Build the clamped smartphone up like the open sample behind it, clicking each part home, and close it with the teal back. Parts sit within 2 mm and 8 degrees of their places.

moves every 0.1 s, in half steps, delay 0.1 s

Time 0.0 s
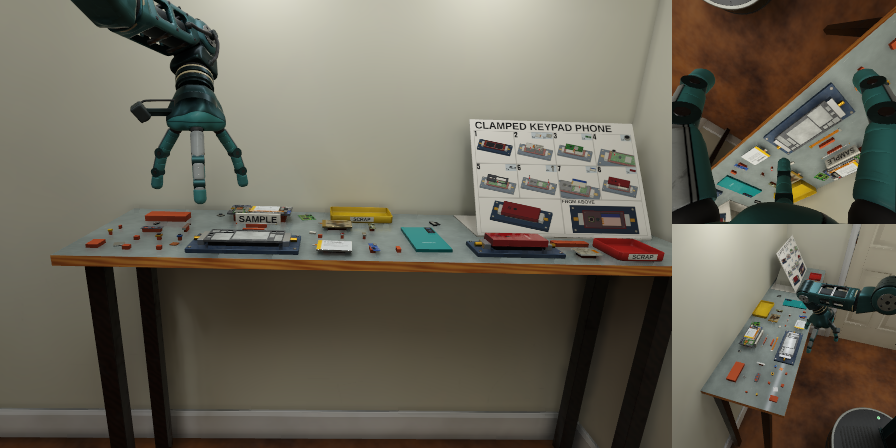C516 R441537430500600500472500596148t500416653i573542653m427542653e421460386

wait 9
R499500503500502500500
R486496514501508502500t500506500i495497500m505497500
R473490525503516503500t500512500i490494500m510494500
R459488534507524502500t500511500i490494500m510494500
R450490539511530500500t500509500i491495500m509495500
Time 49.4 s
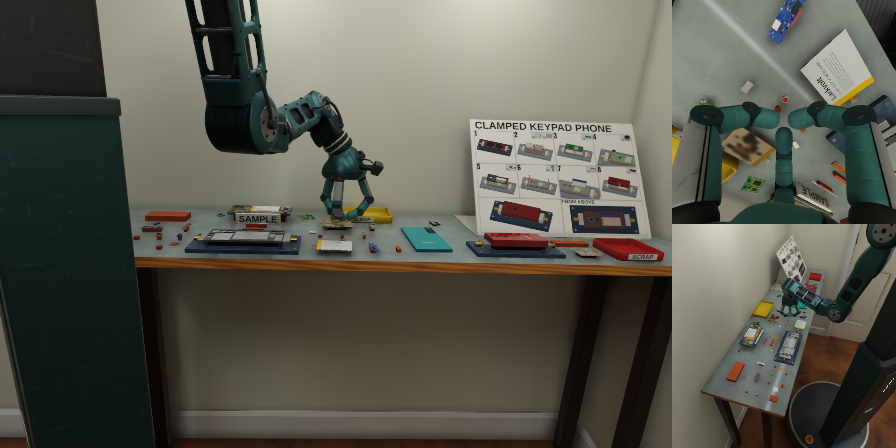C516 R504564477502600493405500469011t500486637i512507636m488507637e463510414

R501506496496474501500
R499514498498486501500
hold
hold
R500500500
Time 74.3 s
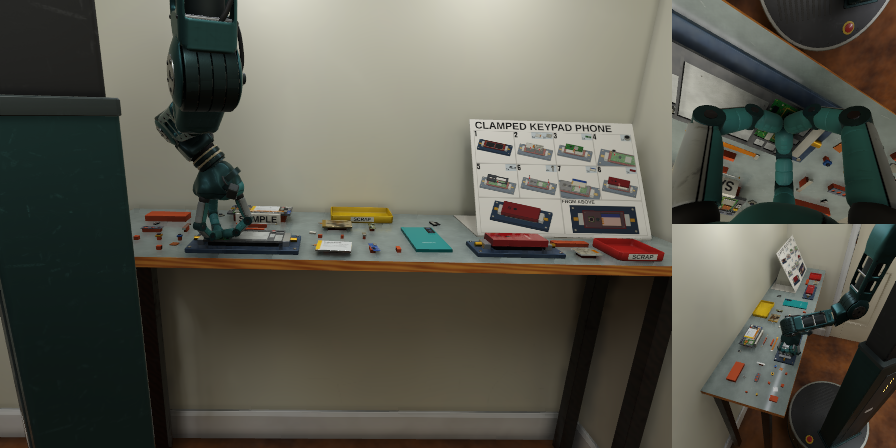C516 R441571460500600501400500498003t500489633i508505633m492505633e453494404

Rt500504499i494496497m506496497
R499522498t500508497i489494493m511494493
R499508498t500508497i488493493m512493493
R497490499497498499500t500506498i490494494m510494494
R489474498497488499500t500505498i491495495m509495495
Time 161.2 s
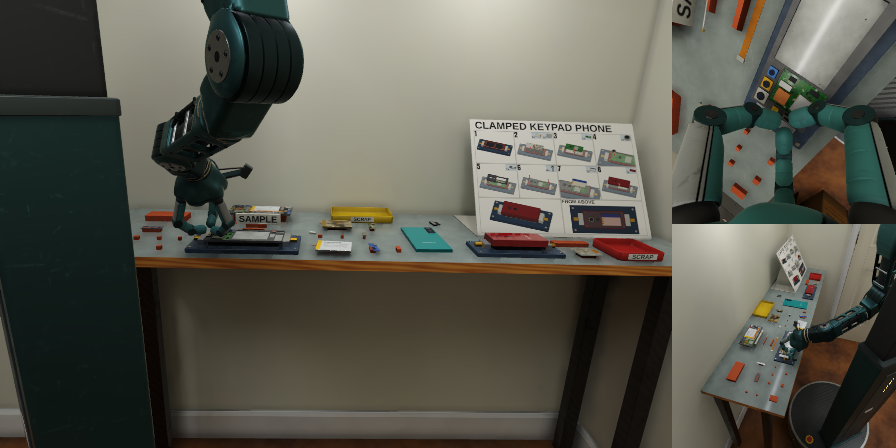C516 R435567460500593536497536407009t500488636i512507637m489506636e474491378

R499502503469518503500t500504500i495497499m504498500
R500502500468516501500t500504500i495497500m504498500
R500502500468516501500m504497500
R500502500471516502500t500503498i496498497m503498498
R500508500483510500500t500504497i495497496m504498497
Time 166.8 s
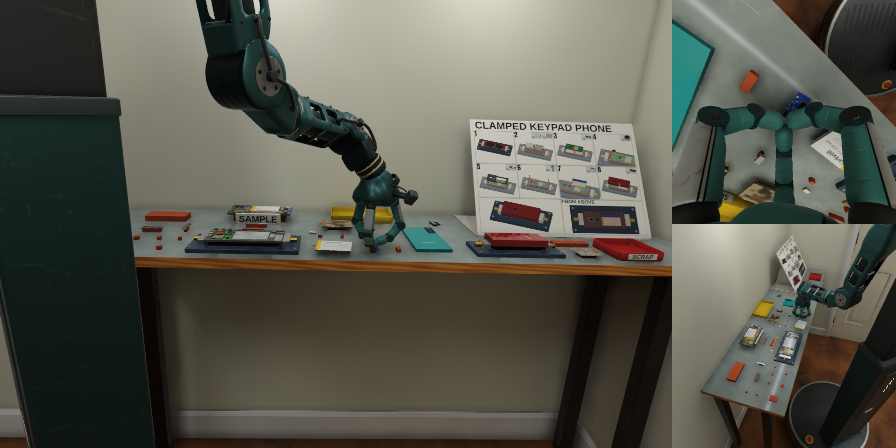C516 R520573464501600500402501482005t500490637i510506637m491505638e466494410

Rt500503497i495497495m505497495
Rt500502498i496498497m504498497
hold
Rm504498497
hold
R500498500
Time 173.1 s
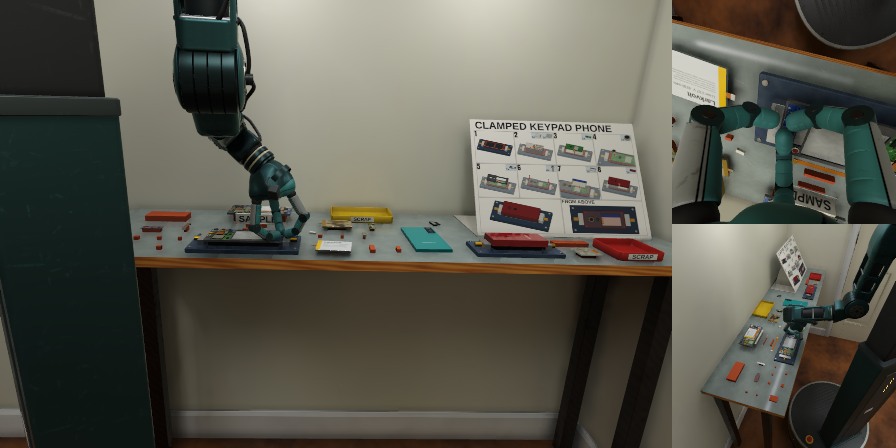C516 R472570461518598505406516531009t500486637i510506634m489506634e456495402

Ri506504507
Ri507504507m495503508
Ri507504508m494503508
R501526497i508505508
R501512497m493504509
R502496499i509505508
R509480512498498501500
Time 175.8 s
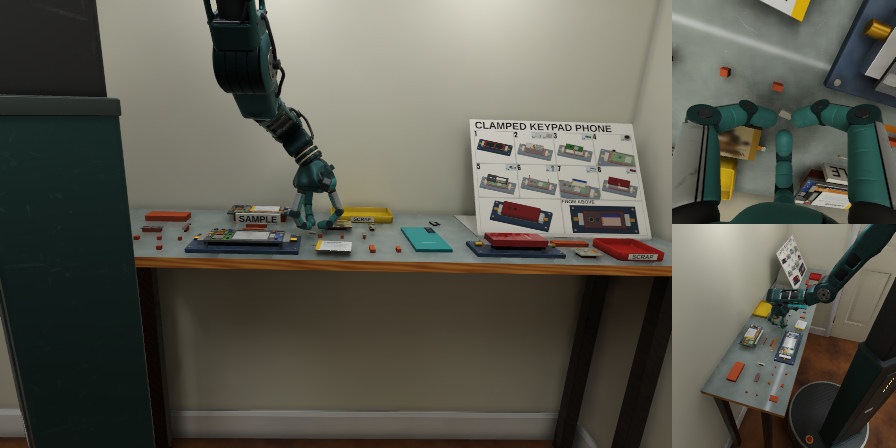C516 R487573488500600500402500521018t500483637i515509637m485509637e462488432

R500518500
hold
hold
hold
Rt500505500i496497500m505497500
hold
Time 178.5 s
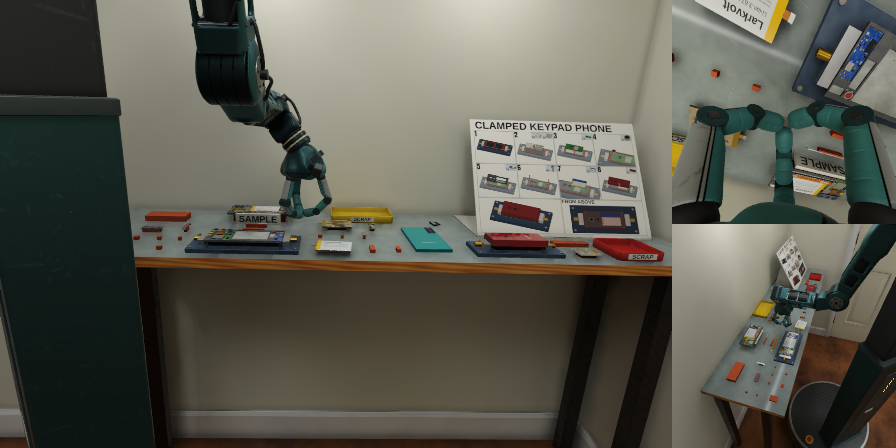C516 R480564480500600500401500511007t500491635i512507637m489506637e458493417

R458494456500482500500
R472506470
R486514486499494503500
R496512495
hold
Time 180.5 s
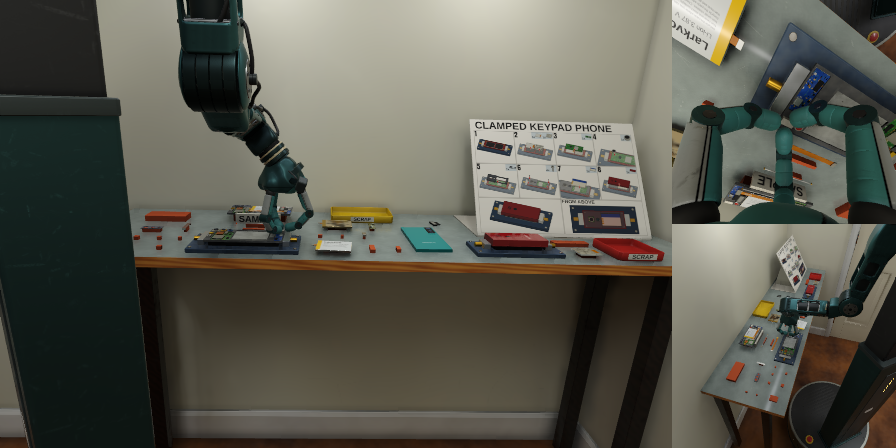C516 R471569470500600500400500498014t500486635i514508637m487508637e456495406

hold
hold
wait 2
R500490500
R500484500t500503500i498499500m502499500
R499488498t500505500i496498500m504498500
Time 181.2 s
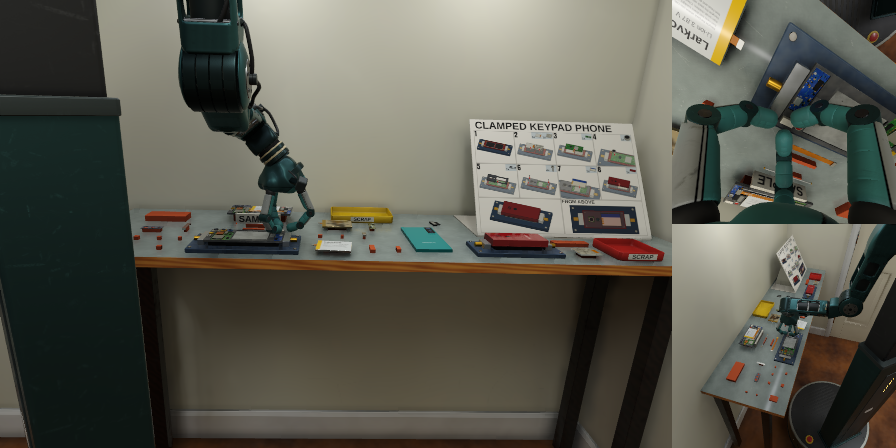C516 R471569470500600500400500498017t500484636i514508636m486508636e456495406

R497496499
R496500501t500504500i496498500m504498500
R496502501t500504500i496498500m504497500
R496502499i496498500m504498500
R496504499t500504501i496498500m504497500
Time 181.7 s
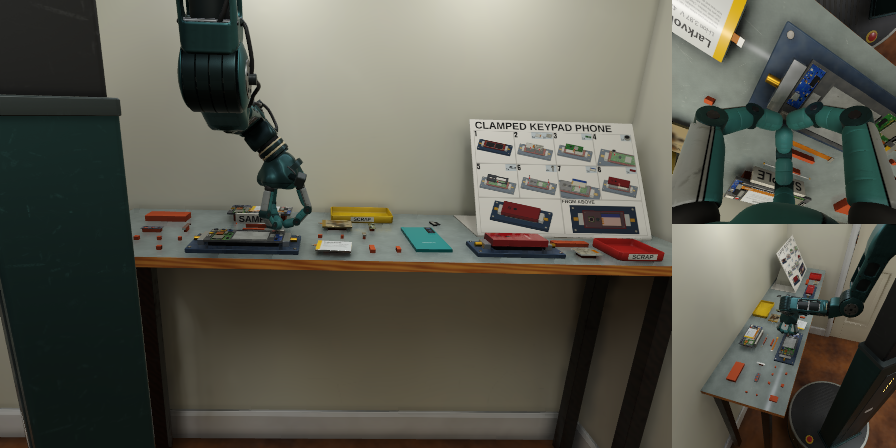C516 R471567470500600500400500498007t500489636i510506636m490506636e456495406

R497508499t500504501i496498500m504497500
R499512498t500502498i497498497m504498497
R499516498t500503498i496498497m504497497
R499516498t500507494i490494492m510494492
R499520498t500516488i479488481m521488481
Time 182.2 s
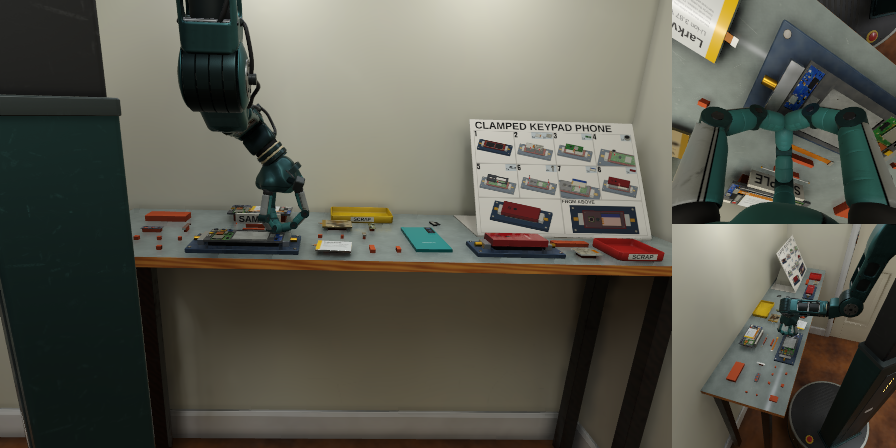C516 R470569470500600500400500498000t500492636i508504637m492504637e456494406

R499524498500500500500t500523479i471484467m529483467
R501524497t500522480i471483467m529484467
hold
hold
R501506497
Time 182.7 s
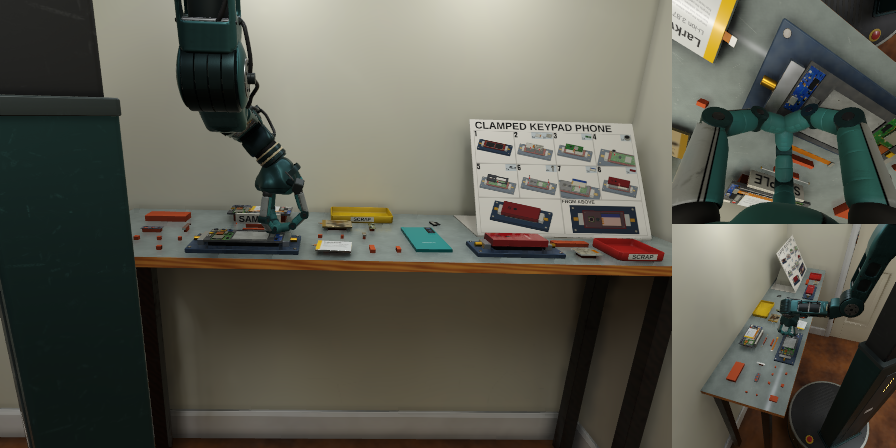C516 R470570470501600501400501498000t500494634i506504635m494504635e456494406

R500490500498498501500
R492478514498492501500i472484466m528484466
R480470533500486500500m528484466
R469474550500478500500t500514486i480488477m520488477
R463482562500472500500t500497497i498499493m502499493
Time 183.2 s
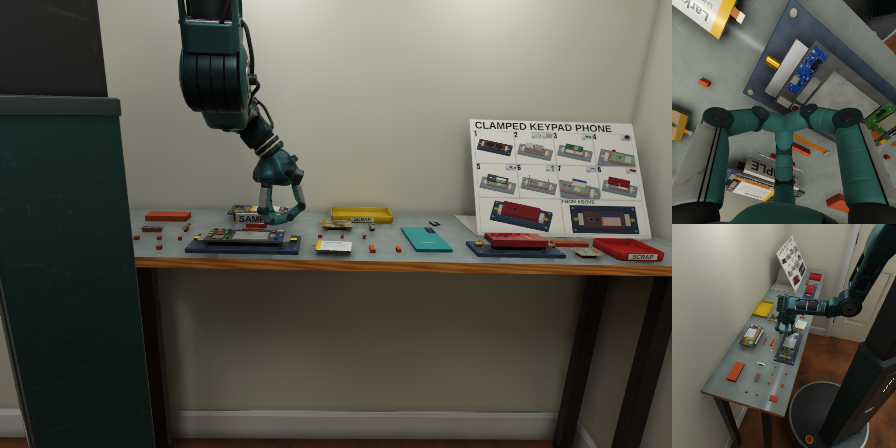C516 R467565474500600500400500491000t500494636i506503636m494503636e456495407

R460486572500468500500t500484501i513507500m487507500
R461488574500466500500t500483502i514508501m486508501
R465488566500468500500
R469490554500474500500
R476492541500482500500
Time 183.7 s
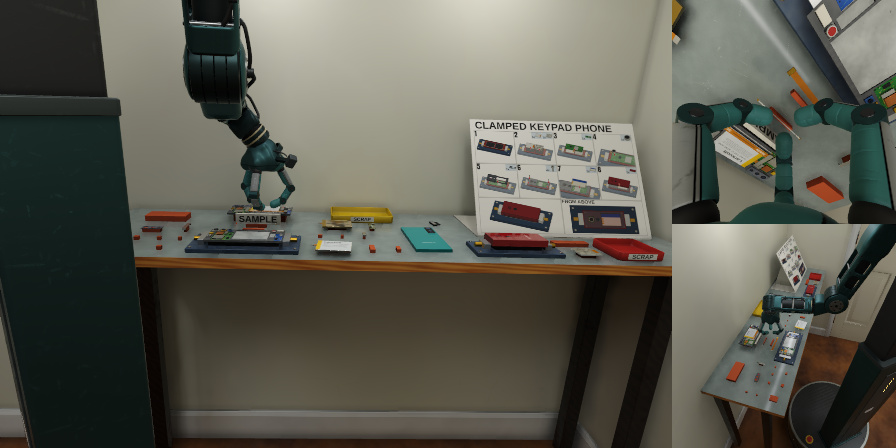C516 R457562493501600500407501463027t500477637i519511636m482511636e453492421

R482494528503488501500
R492496514503494501500
hold
R500500500500500500500
hold
R500500500
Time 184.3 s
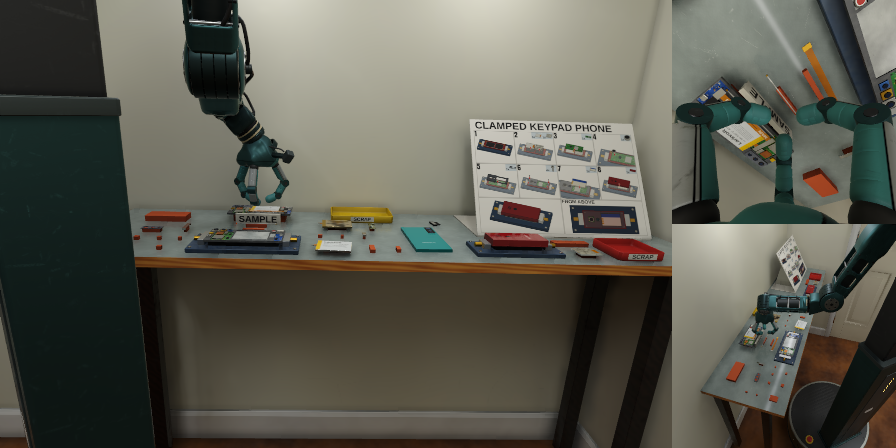C516 R454561498500600501410501456030t500477637i520511636m480511636e451490426

hold
B500500494
B501500482
B502500468
R504500499 B504500457
B505500448
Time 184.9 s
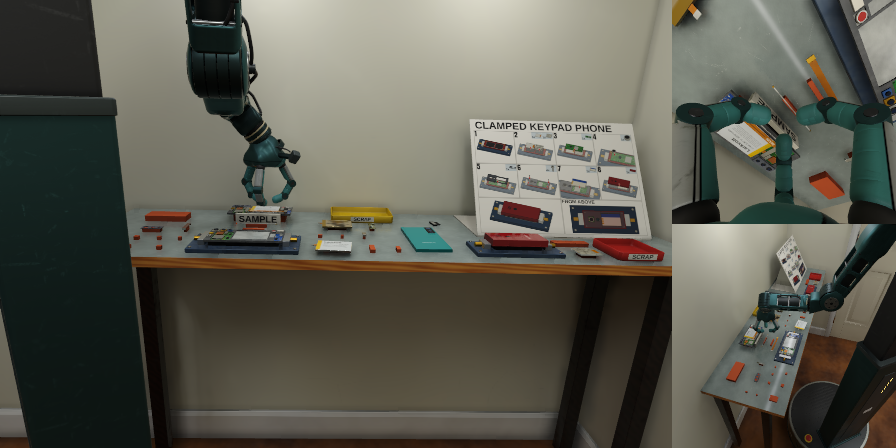C516 R460561497501600500408501460030t500477637i520511636m480511636e453490426

B505500440
B505500433
R500500500 B505500427
B505499424
R502500499 B505499423
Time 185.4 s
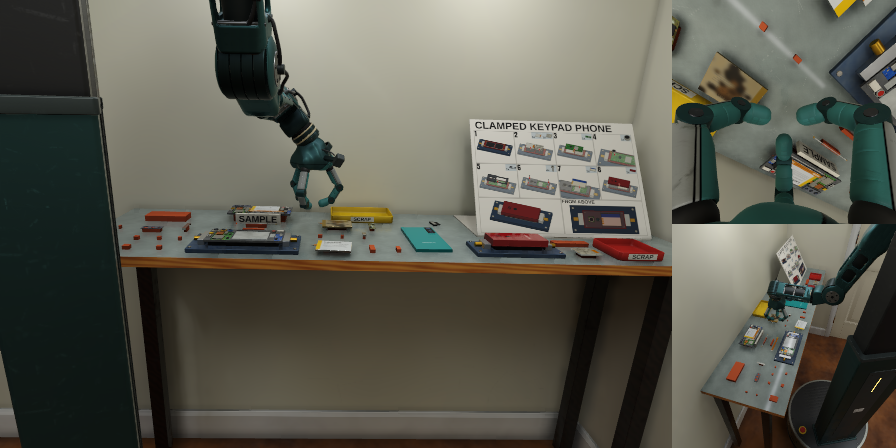C516 R486561492501600500402501480030t500477637i520511636m480511636e466490424

B506499424
B505499428
B504499435
B504499442
B503499450
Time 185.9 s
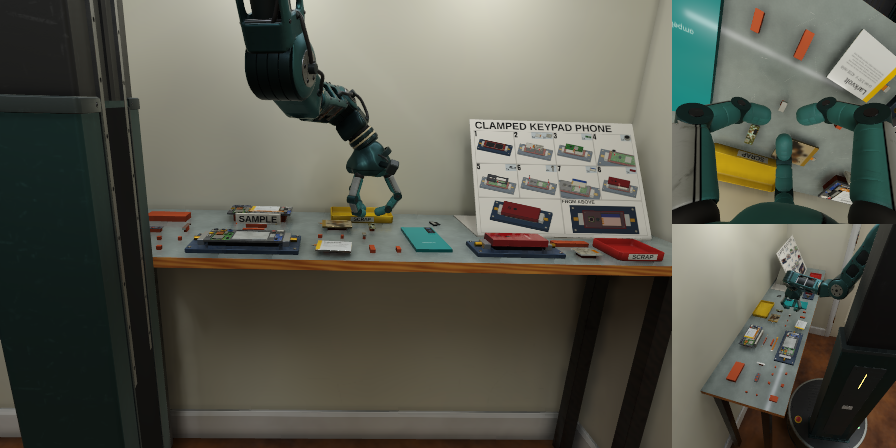C516 R519561476500600500400500510030t500477637i520511636m480511636e478490418

R498500501 B502499461
B501499473
B500499485
R497498503 B505499495
B518499499
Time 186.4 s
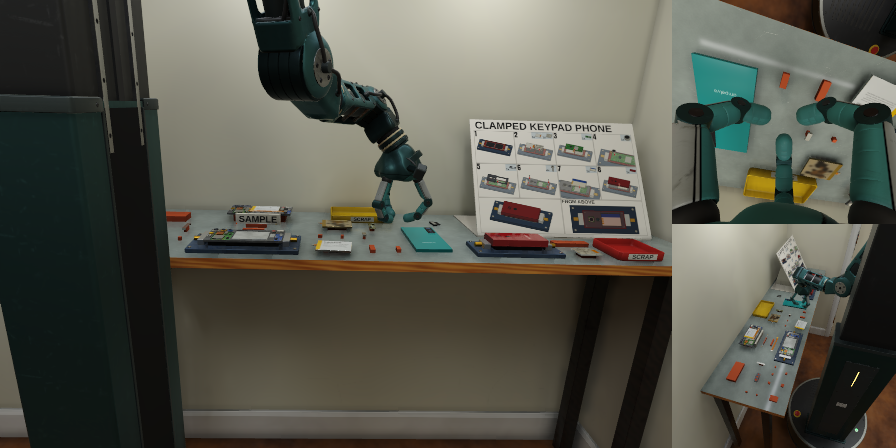C516 R531561467501600500403500522030t500477637i520511636m480511636e483490414

B534500503
R510504498 B545500511
B548501511
B542501510
B527501509
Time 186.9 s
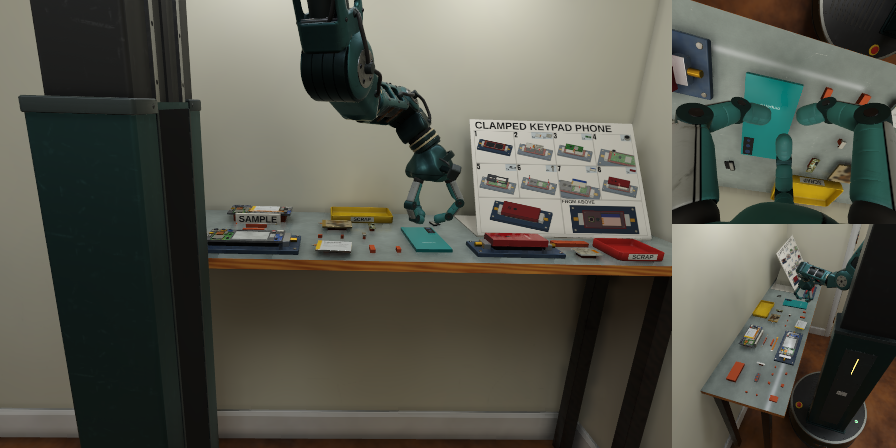C516 R550561466501600500403501524030t500477637i520511636m480511636e501490414

B511501509
B506501514
B512501522
R500500500 B521502535
R511506502 B530502550
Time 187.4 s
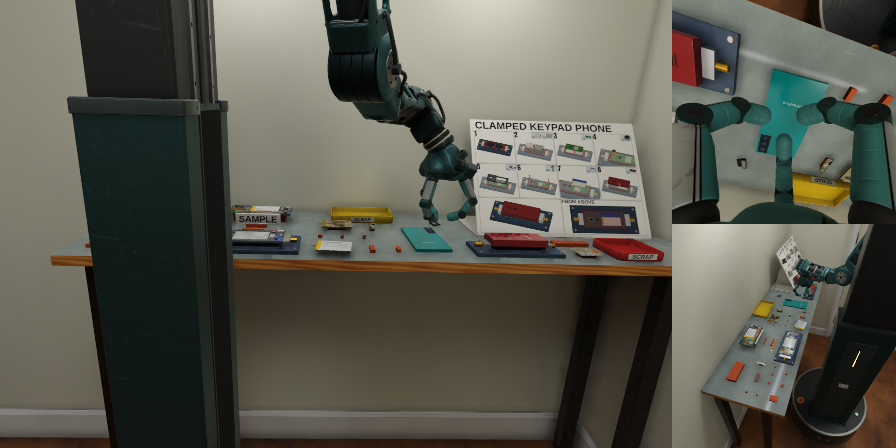C516 R554560470501600500402501520030t500477637i520511636m480511636e510490416

R510506503 B537503562
B541504571
B544504576
B546504577
R498500501 B546505576
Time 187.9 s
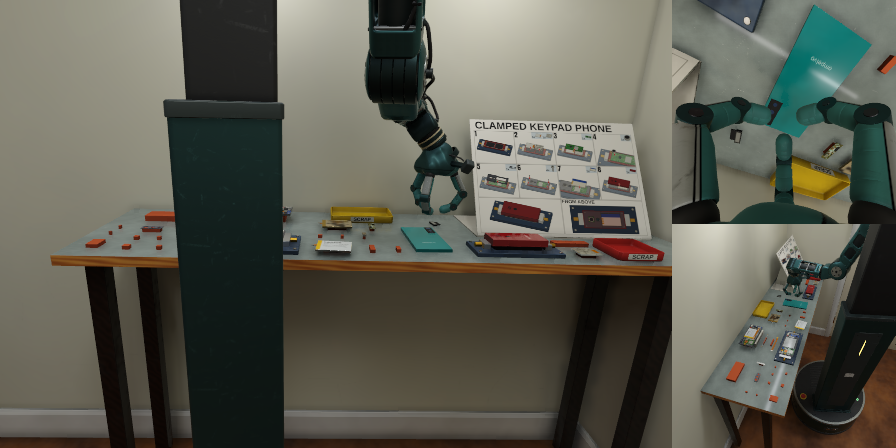C516 R554561489501600500400501497030t500477637i520511636m480511636e522490426

B544504574
B541504565
B535503556
B529503546
R497498499 B521502533
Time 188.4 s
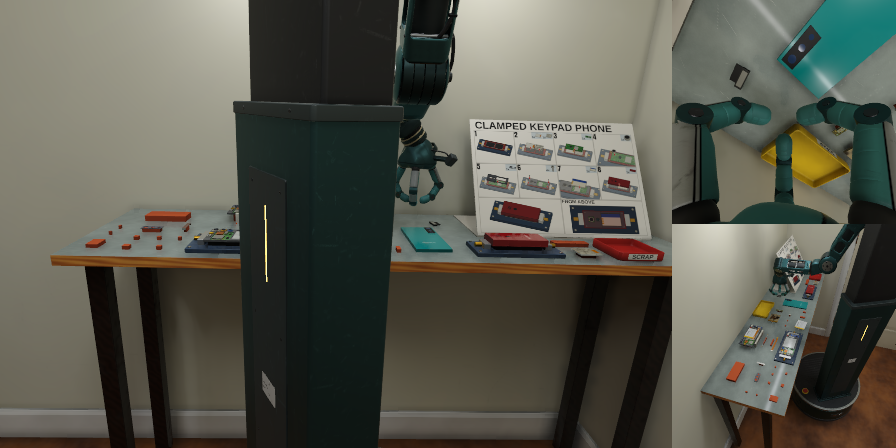C516 R548561510500600500404500471030t500477637i520511636m480511636e532490440

B514502519
B505502507
R501498497
hold
hold
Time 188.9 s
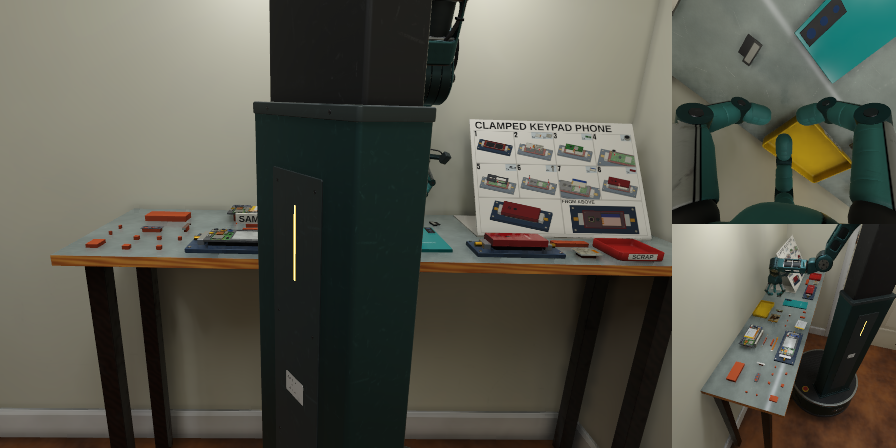C516 R546561516500600500406500465030t500477637i520511636m480511636e535490445

hold
hold
hold
hold
R502500499 B500500500
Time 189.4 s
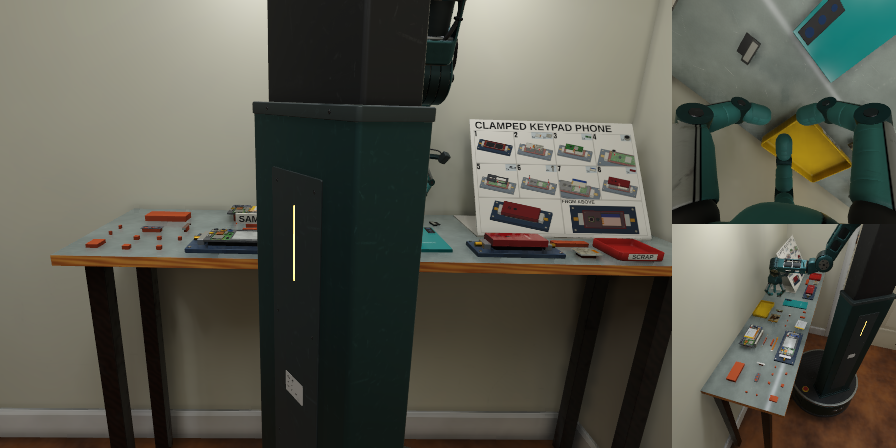C516 R545561516500600500406501465030t500477637i520511636m480511636e535490445

R515500499500504500500
R532502499500508500500
R552504498500514500500
R564506496500518500500
R566506495500518500500
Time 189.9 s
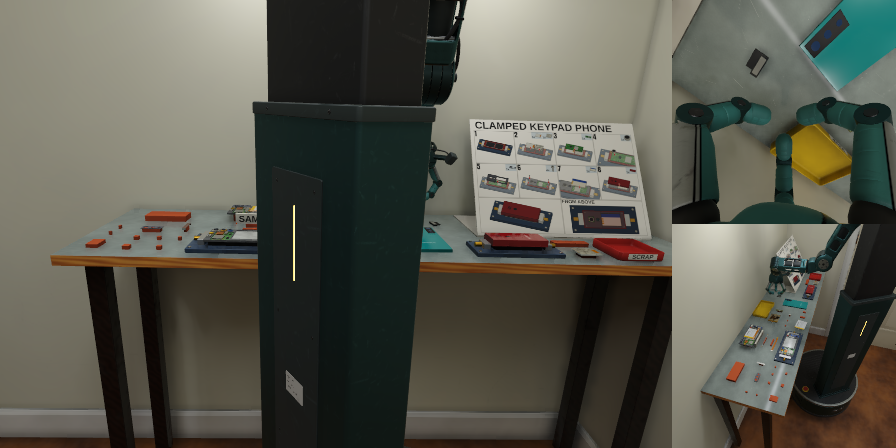C516 R552561515500600500404501470030t500477637i520511636m480511636e537490445

R559506498500516500500
R540512498500510500500
R519516499
R506512500500502500500
hold
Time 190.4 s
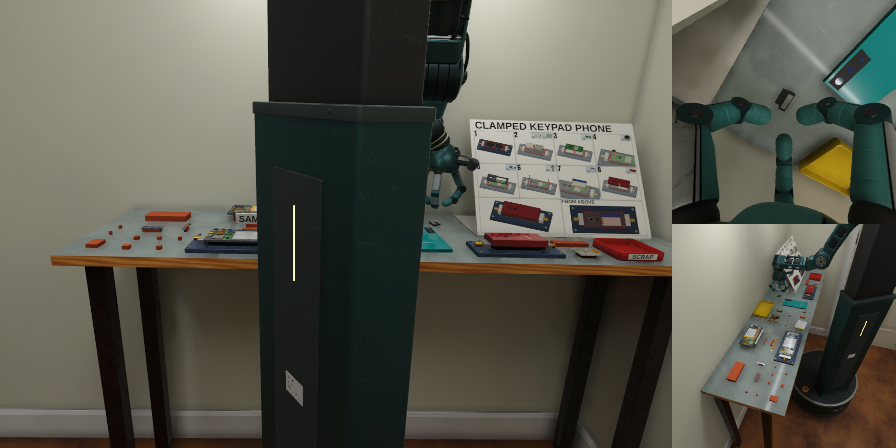C516 R564564515500600500402500481030t500477637i520511636m480511636e541489448

hold
hold
R497514499
R495528498499498498500
R493532498
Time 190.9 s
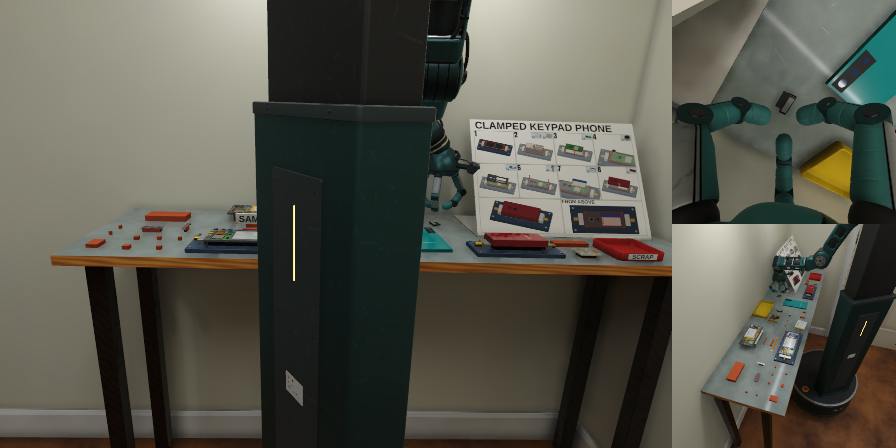C516 R564567514500600500402500482030t500477637i520511636m480511636e541488449

R493530498499498498500
R495526498500498500500
R497522499
R500520500
R500518500
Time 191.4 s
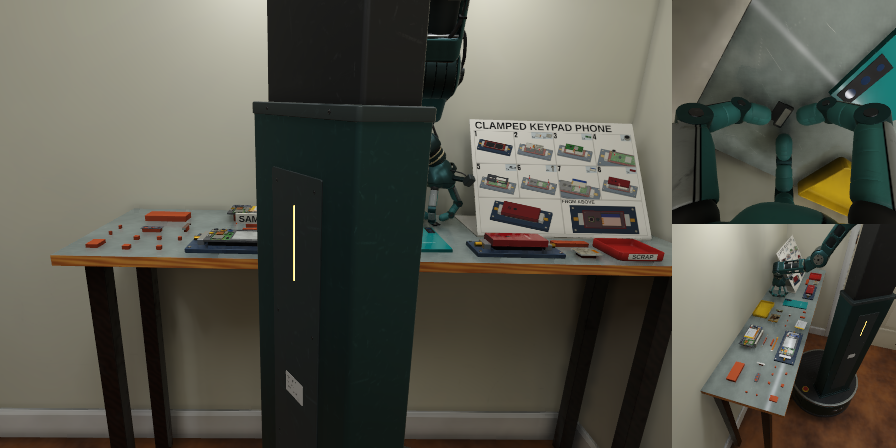C516 R563574514501600500402501480030t500477637i520511636m480511636e541487451

hold
hold
hold
Rt500504500i498499500m502499500
Rt500506500i496497500m504498500
Rt500506500
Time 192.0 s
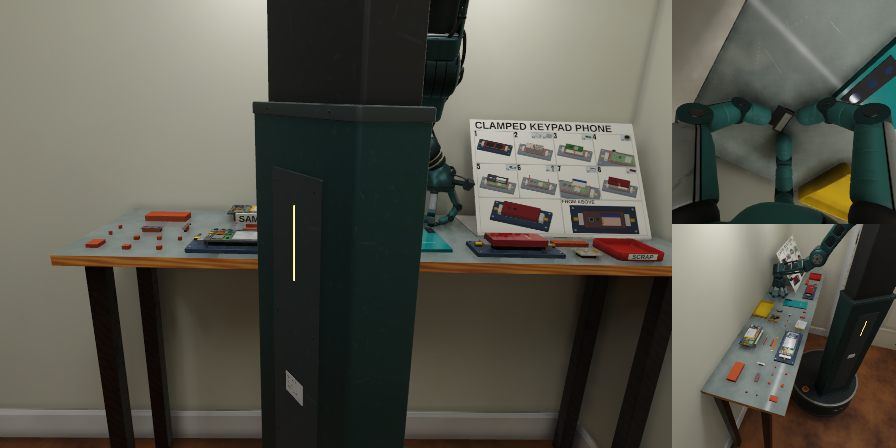C516 R563576514501600500402501480029t500477637i520511636m480511636e541486453

Rt500504500i496497500m504498500
Rt500500498i497499498m502499498
Rt500501498i496498497m503498497
hold
hold
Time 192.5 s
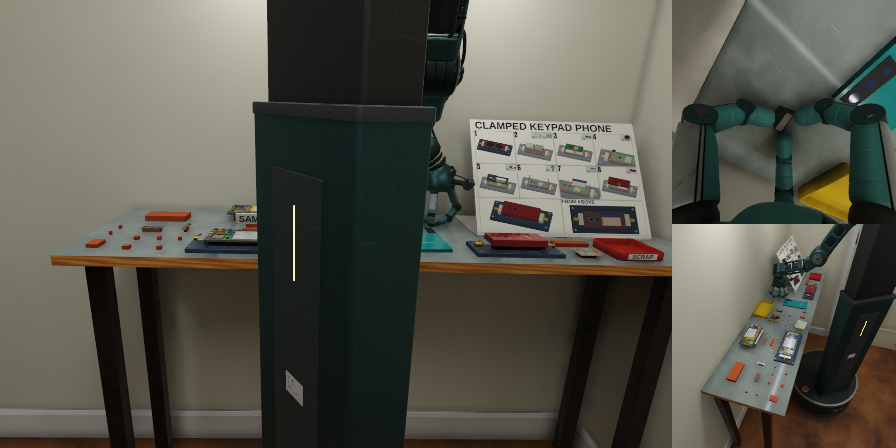C516 R563575514501600500402501480024t500481636i518510637m482510637e541486453

R500486500
R500472500
R500464500
R499462498
R498466488500502500500
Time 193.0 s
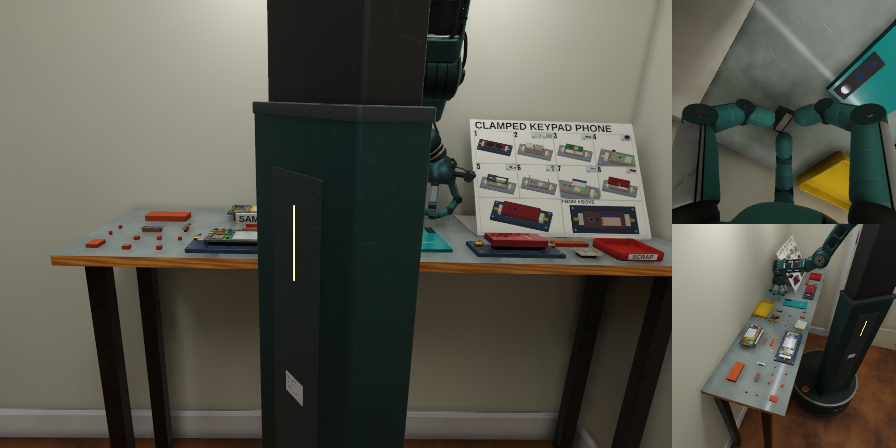C516 R563570514501600500402501480024t500481636i518510637m482510636e540488450

R494472479500506500500
R490484465500510500500
R485494454500514500500
R483498436500518500500
R481498424500522500500
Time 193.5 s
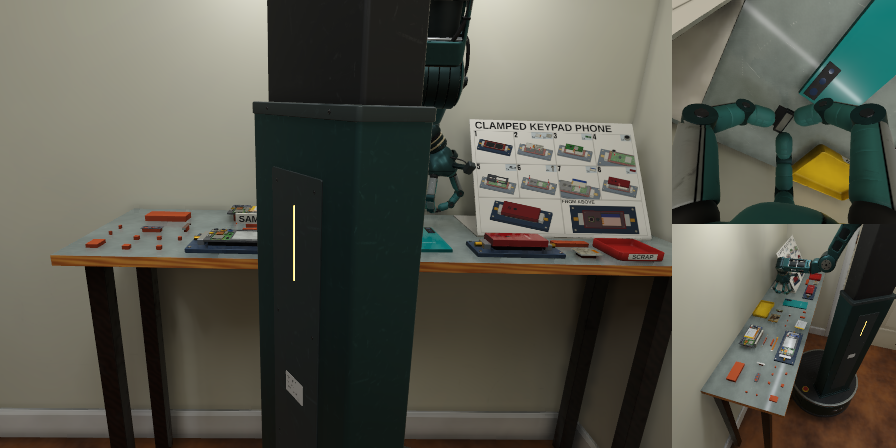C516 R560565505501600500401501489024t500481636i518510637m482510636e539491441

R479498425498522501500
R480498433498520501500
R486500450498514501500
R491502465500510500500
R496500482
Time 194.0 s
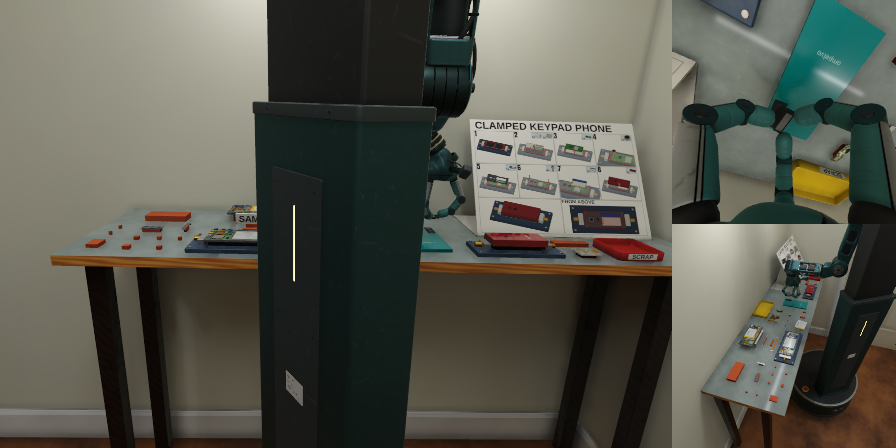C516 R555564488501600500400501506024t500481636i518510637m482510636e538494425

hold
R501500502498500501500
R501500502
B499500499
B495500492
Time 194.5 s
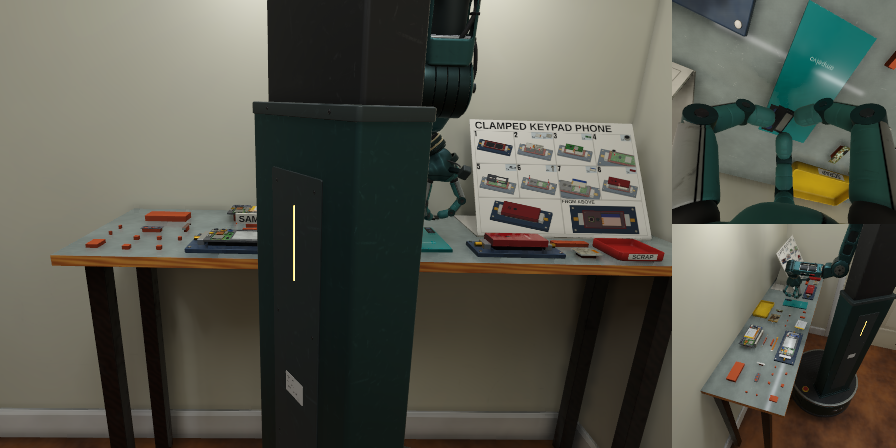C516 R555564487501600499400501508024t500481636i518510637m482510636e538495424

B488500480
B479501465
B470501453
B463502443
R497498497 B459502436
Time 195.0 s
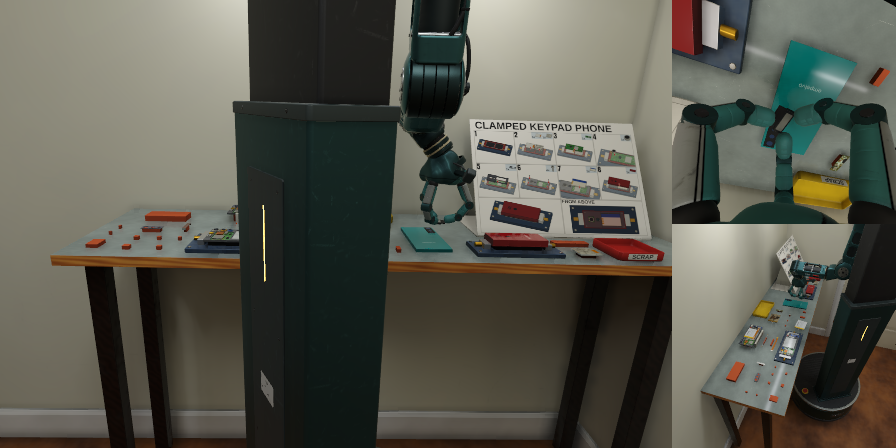C516 R557564477500600499402500519024t500481636i518510637m482510636e533495417

R499500498 B456503430
B455503428
B456503429
B460502434
B465502442
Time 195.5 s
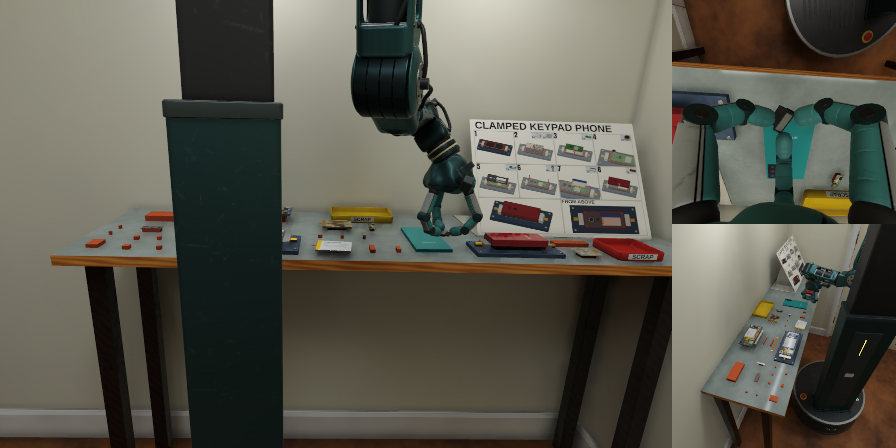C516 R553564454500600499410500544024t500481636i518510637m482510636e515495403

B471501452
Ri496498497m504498498 B479501466
B488500480
R503502503 B493500492
B486500498
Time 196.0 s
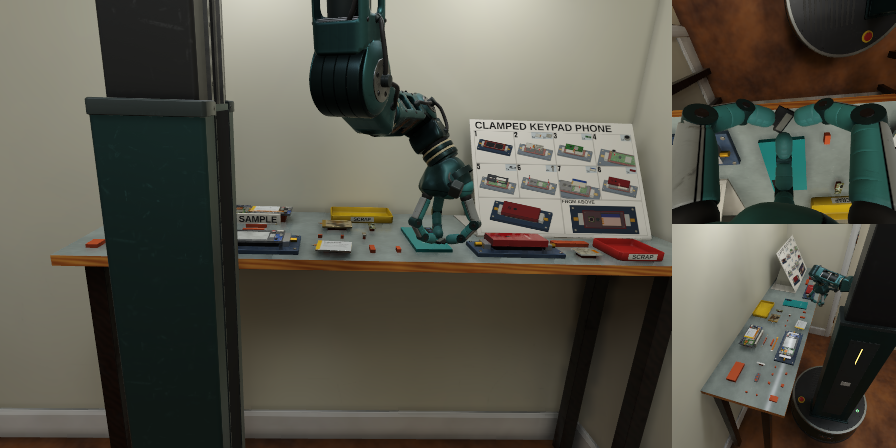C516 R549564443500600499417501556024t500481636i518510637m482510636e503495397

R501500502 B472500499
B459500500
B455500501
B461500501
B475500501
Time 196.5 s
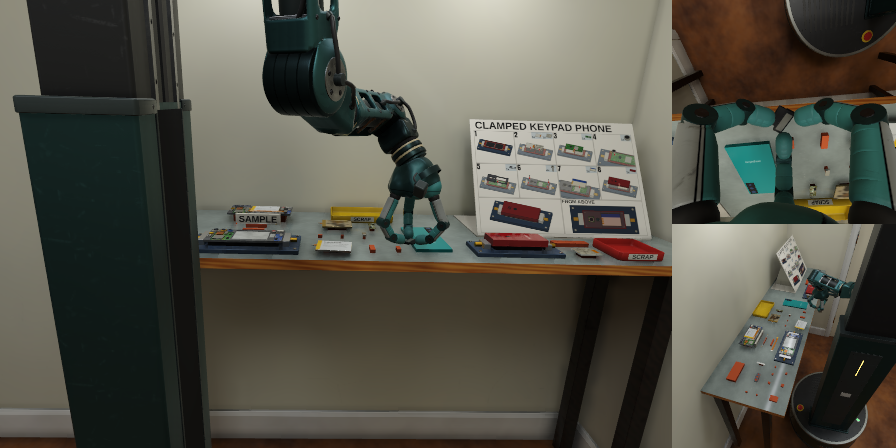C516 R532564441500600499417501556024t500481636i518510636m482510636e488495395

B491500503
B498500511
B498500523
B493500537
R489496500 B490500550
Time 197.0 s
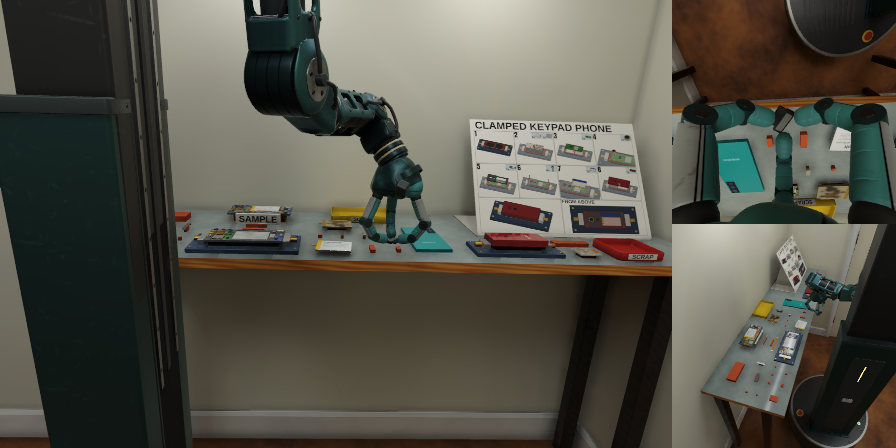C516 R526565444499600499414500552024t500481636i518510636m482510637e480495395

B487500561
B485499569
B484499574
B484499577
R500500500 B485499578
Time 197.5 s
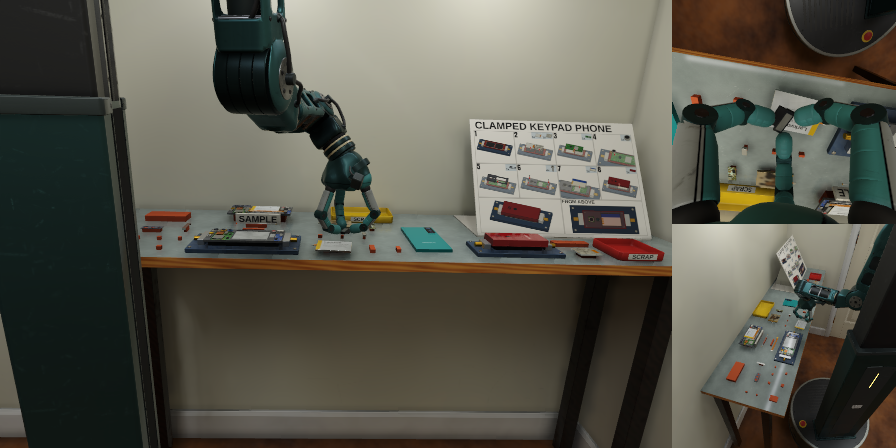C516 R501564457500600499405500530024t500481636i518510636m482510636e471495399

B485499576
B486499570
B487499562
R502500499 B489499551
B492500539
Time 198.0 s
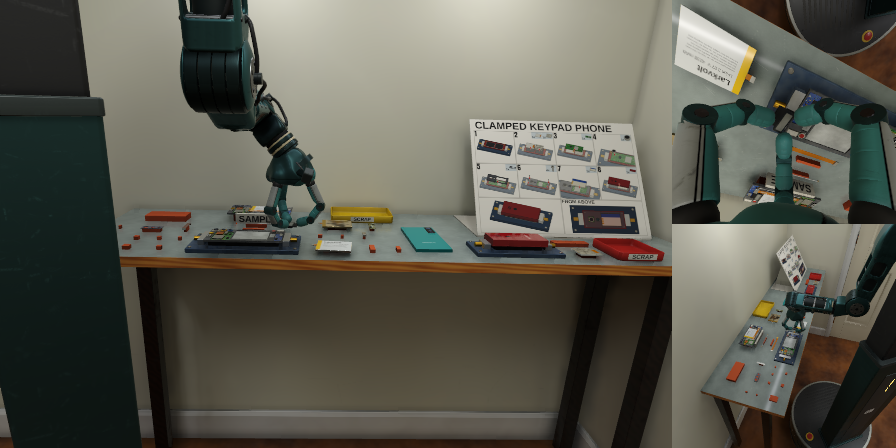C516 R474564464501600499400501505024t500481636i518510636m482510636e460495400

R502500499i496498497m505498497 B495500526
B497500512
hold
R502500499
R502500499
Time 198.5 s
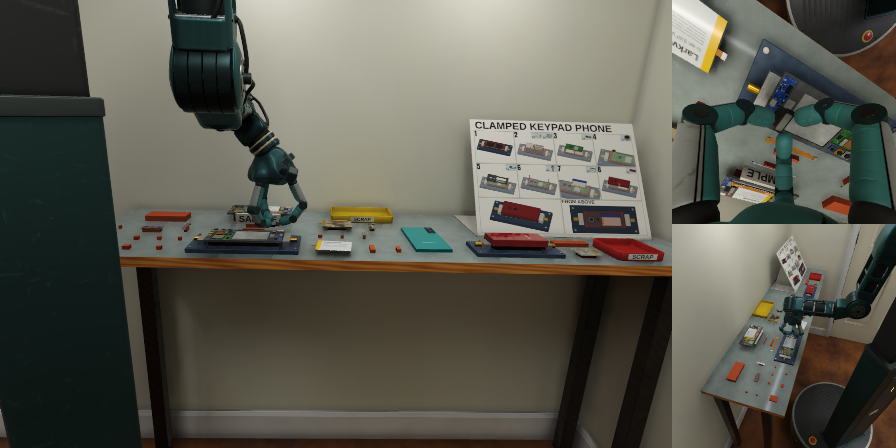C516 R467564464501600499400501498024t500481636i518510636m482510636e456495400

hold
hold
hold
R496510501
R494520500500498500500
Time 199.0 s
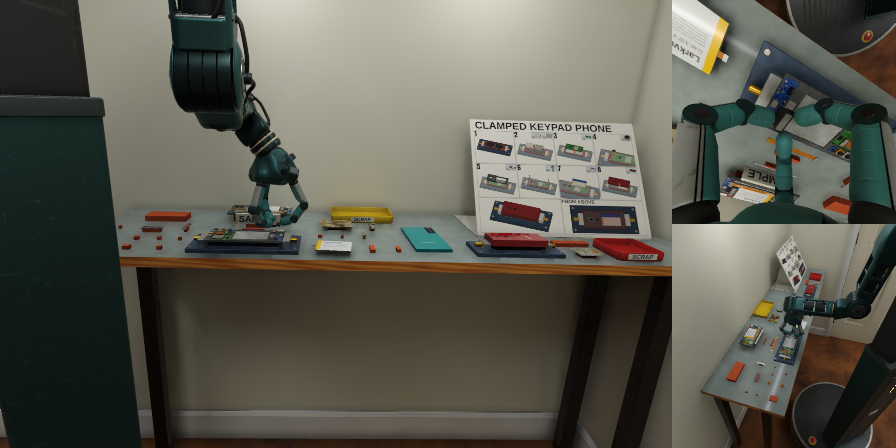C516 R468564464501600499400501499024t500481636i518510636m482510636e456495400

R496520499
R498514501
R498512501
R497510499t500501500i497499498m503498498
R500506500t500501500i499500499m501499499
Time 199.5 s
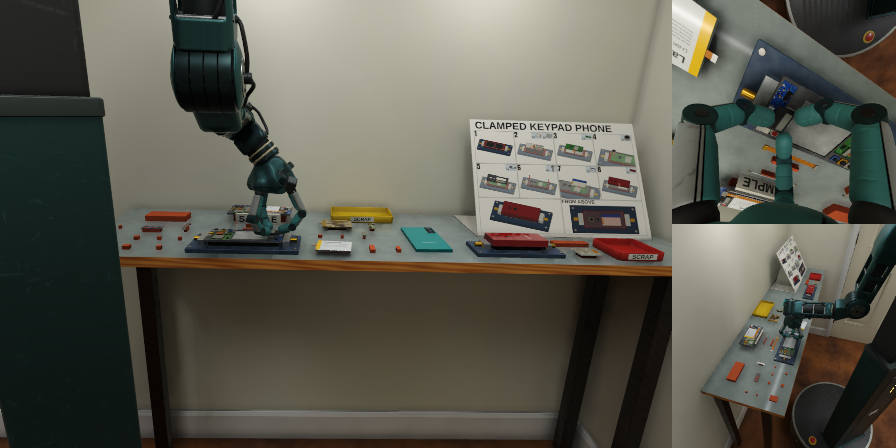C516 R467569464501600499400501498024t500481636i518510636m482510636e456494401

Rt500499500i501500500m499500500
Rt500498500i501501500m499501500
R500500500t500497500i502501500m498501500
Rt500497500i503502500m497502500
Rt500496500
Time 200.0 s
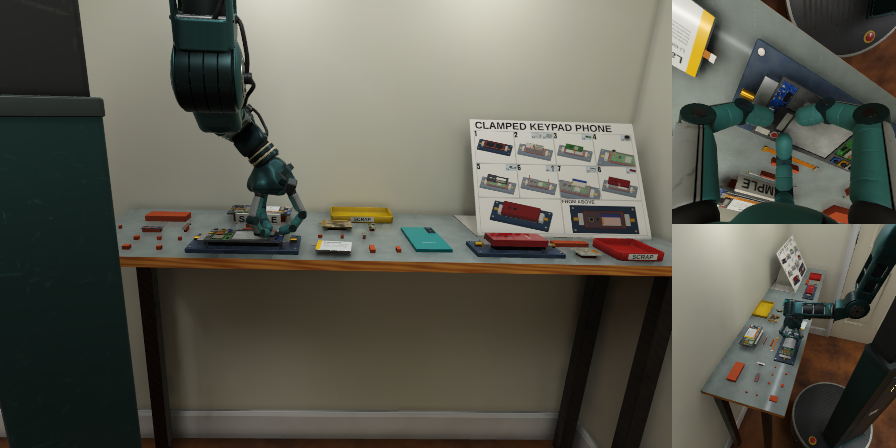C516 R467569464501600499400501498027t500479636i519511636m481511636e456494401

hold
hold
Rt500499500
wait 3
R500492500
R500486500t500503500i498499500m502499500
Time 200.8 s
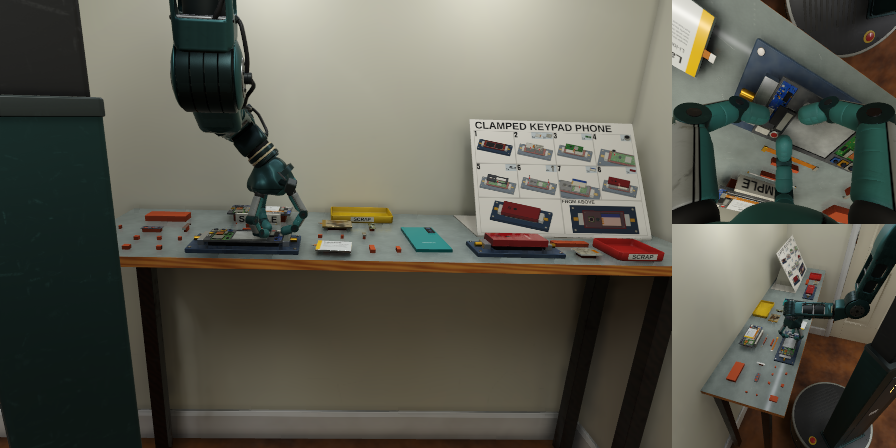C516 R467569464501600499400501498033t500475636i521512636m479512636e456494401

R500488500t500505500i496498500m504497500
R500496500500498500500
Rt500504500i496498500m504497500
Rt500503500i496498500m504497500
Rt500503500i496498500m504497500
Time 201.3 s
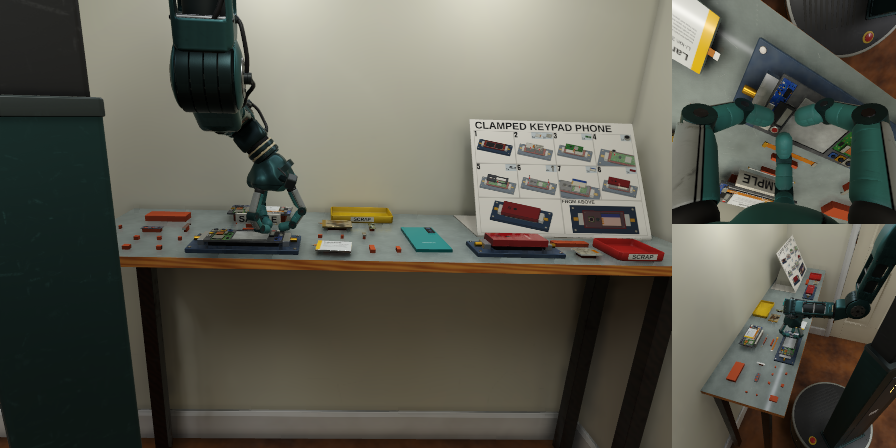C516 R467567464501600500400501497025t500480636i518511636m482510637e456495400

Rt500503500i496498500m504497500
Rt500504500i496498500m504497500
Rt500504500i496498500m504497500
Rt500504500i496498500m505497500
Rt500504500i496498500m505497500
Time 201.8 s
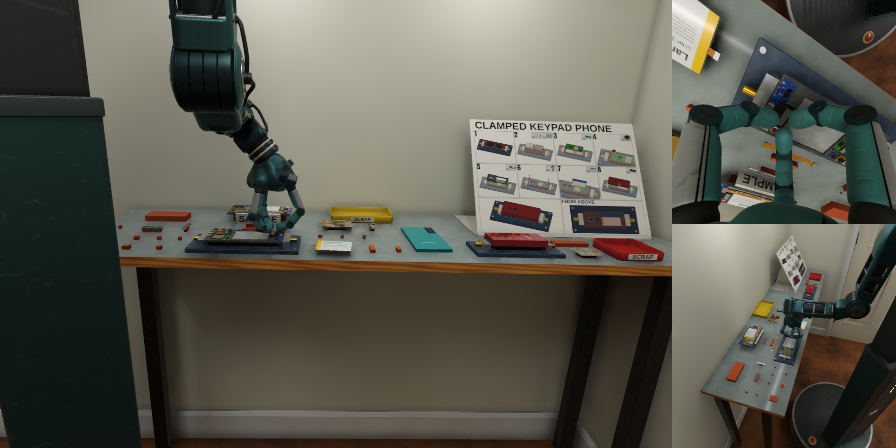C516 R467567464501600500400501497012t500485636i512507636m489507637e456495400

Rt500504500i496498500m505497500
Rt500504500i496498500m505497500
Rt500504500i496498500
Rt500505500i495497500
Rt500501499i498499499m503499498
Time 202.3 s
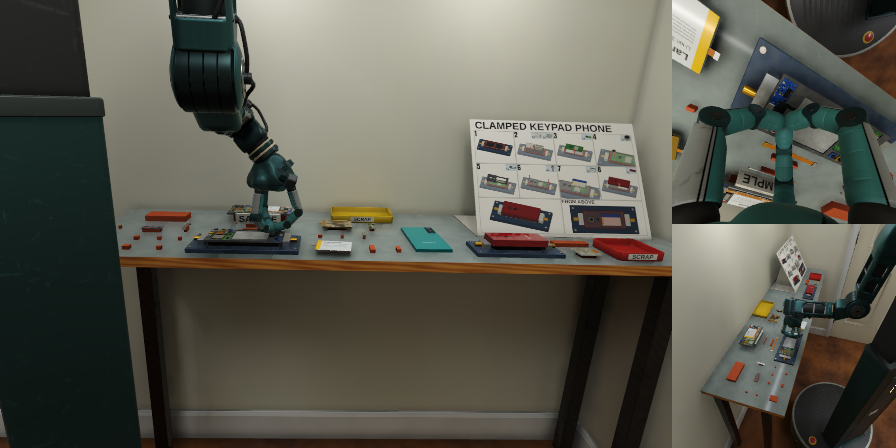C516 R467567464501600500400501497000t500491637i508504638m494504638e456495400

R502502499t500503498i496498497m505497496
Ri496497496
hold
Rt500503498
hold
R500502500
hold
R500508500
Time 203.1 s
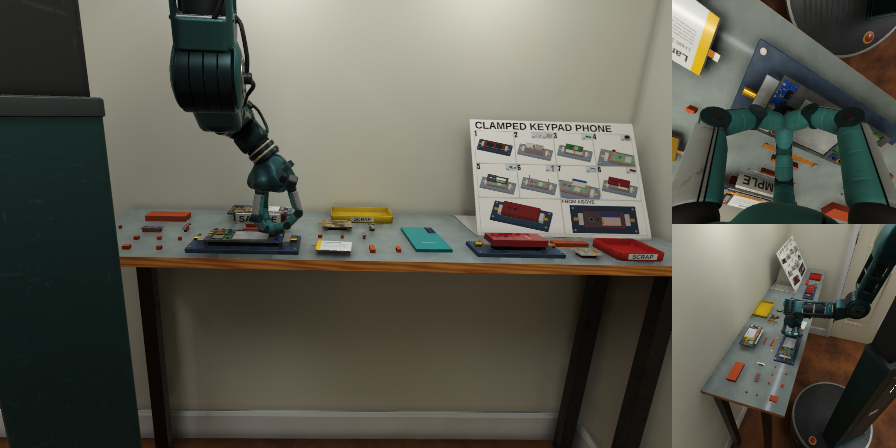C516 R467568464501600499400501497000t500492637i507504637m494503638e456495400

R499512498i496498497
R501514497
R501518496m504498497
R501524496t500502499
R501528496t500511492i486492488m515491487
